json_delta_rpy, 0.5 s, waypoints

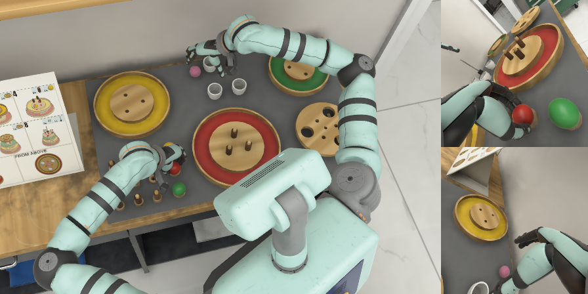R 622 -222 173, 0 0 -100, 91 42 0, 81, tips 13 -10 103, 18 89 104, 3 90 105. L 492 -10 46, 0 0 -100, -19 98 0, 30, tips 13 -18 105, 20 -61 105, 5 -60 105. Base. Camera 41 274 1226, 32 -32 -89, -64 -77 5

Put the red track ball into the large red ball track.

{"right": {"position": {"x": -0.1, "y": 0.0, "z": 0.3}, "rotation": {"roll": 0.0, "pitch": 0.0, "yaw": 0.1}, "thumb": {"thumb_x": -0.1, "thumb_y": 0.1, "thumb_z": 0.0}, "index": {"index_x": 0.1, "index_y": -0.2, "index_z": 0.1}, "middle": {"middle_x": 0.0, "middle_y": -0.1, "middle_z": 0.1}}, "left": {"position": {"x": -35.6, "y": -34.4, "z": 27.3}, "rotation": {"roll": 0.1, "pitch": 0.1, "yaw": -8.0}, "grip": 0.18, "thumb": {"thumb_x": 1.0, "thumb_y": -6.0, "thumb_z": -1.0}, "index": {"index_x": -0.3, "index_y": 3.2, "index_z": -0.3}, "middle": {"middle_x": 0.0, "middle_y": 4.0, "middle_z": -1.0}}}
